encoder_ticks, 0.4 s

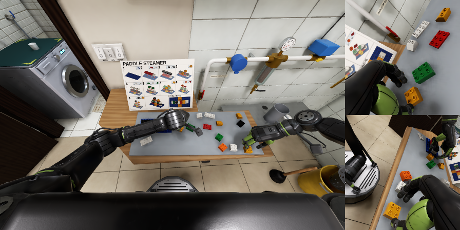R joints 66 88 -94 99 127 -62 -90, 302 -395 61, -10 1 -99, 10 99 0, 41, tips 15 19 124, 24 75 125, 6 74 125, -10 40 66, -21 39 60. L joints 44 13 -71 106 16 -86 46, 426 -51 56, 6 11 -99, -88 47 0, 42, tips 14 -18 124, 24 -75 125, 7 -75 125, -10 -41 66, -21 -40 60. Torso joints 428. Base. Head 0 54. Camera 95 -3 608, 59 0 -81, 0 -100 0
2795,3051,982,3173,3492,1341,1019,41,15,19,124,24,75,125,6,74,125,-10,40,66,-21,39,60,2552,2195,1239,3259,2225,1074,2569,42,14,-18,124,24,-75,125,7,-75,125,-10,-41,66,-21,-40,60,428,0,0,2048,2048,2662

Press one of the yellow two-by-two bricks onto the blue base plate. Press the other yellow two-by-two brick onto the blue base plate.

2789,3046,979,3167,3492,1345,1009,41,15,19,124,24,75,125,7,75,125,-10,41,65,-21,39,59,2552,2195,1239,3259,2225,1073,2569,42,14,-18,124,24,-75,125,7,-75,125,-10,-41,66,-21,-40,60,428,0,0,2048,2048,2662
